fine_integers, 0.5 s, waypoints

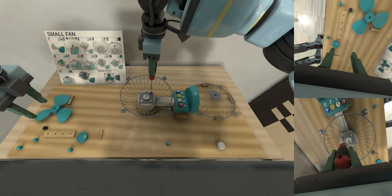R 520 -21 258, 0 -1 -100, -99 16 0, 32. L 370 352 227, -1 0 -100, 100 -1 -1, 46. Base. Head 0 55. Camera 201 0 516, 58 0 -82, 0 -100 0
51981,-2079,25776,20381,-23884,101,3245,36954,35238,22653,-22254,-22107,46,4575,0,0,0,11,9543

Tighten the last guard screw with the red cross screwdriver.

51885,-1982,25567,3762,-31101,-80,0,36977,35248,22659,-22254,-22108,49,4575,0,-1,0,12,9541
